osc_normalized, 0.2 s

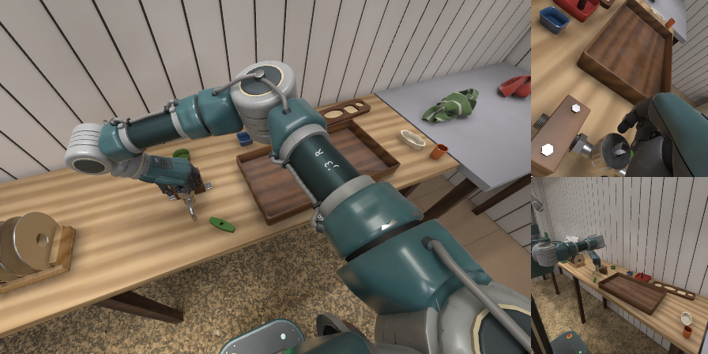R 510 56 109, 1 0 -100, 1 -100 0, 36, tips 15 12 124, 15 82 126, 6 43 74, -10 41 65, -21 40 58. Base. Head -21 52. Camera 125 -28 582, 57 -22 -79, -36 -93 0

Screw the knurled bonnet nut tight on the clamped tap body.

[0.000, -0.001, 0.002, -0.006, 0.005, 0.436, 0.25, 0.000, 0.000, 0.000, 0.000, 0.000, 0.000, 0.000, 0.000, 0.000, 0.000, -0.006, 0.006, 0.006, 0.000, 0.007, 0.000, 0.000, 0.000, 0.000, 0.000]
